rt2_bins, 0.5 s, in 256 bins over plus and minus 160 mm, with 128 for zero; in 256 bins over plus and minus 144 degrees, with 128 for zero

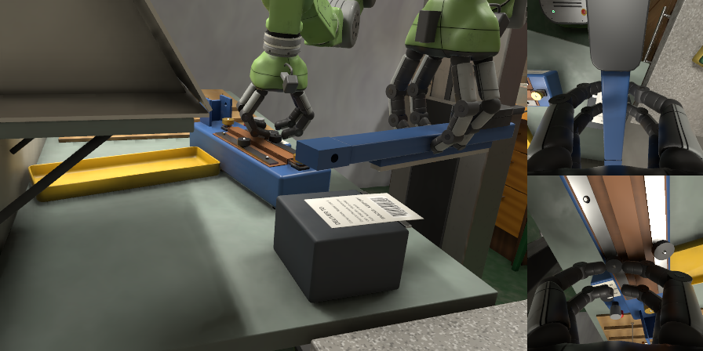R 488 65 74, -5 -17 -98, 95 -32 0, 20, tips 18 -19 131, 18 17 131, -18 15 130, -18 -15 131. L 483 396 160, 0 0 -100, 1 100 0, 29, tips 18 22 146, 18 -23 146, -18 -23 146, -18 22 146. Base. Camera 926 731 292, -50 -79 -35, -85 52 5

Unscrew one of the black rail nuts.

0 137 128 128 128 128 161 252 128 133 127 128 123 127 128 122 126 128 134 126 128 128 128 128 128 128 226 128 128 128 128 128 128 128 128 128 128 128 128 128 128 128
